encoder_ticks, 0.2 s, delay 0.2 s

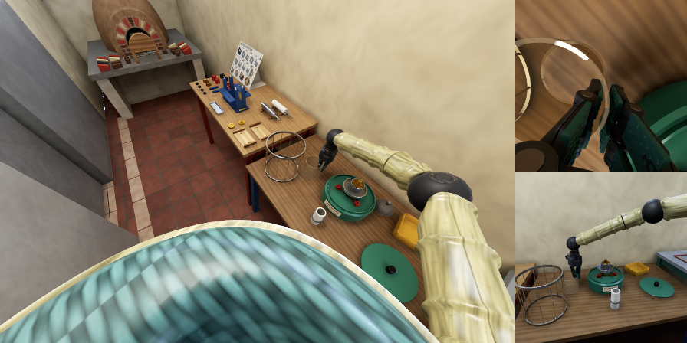R joints 81 -4 65 51 -81 -66 46, 856 190 813, -1 -1 -100, 16 -99 0, 9. Torso joints 783. Base. Camera 107 50 1623, 45 40 -80, 66 -75 0
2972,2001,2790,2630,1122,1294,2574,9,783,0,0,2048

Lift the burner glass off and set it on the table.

2954,1991,2779,2606,1124,1313,2562,0,783,0,0,2048
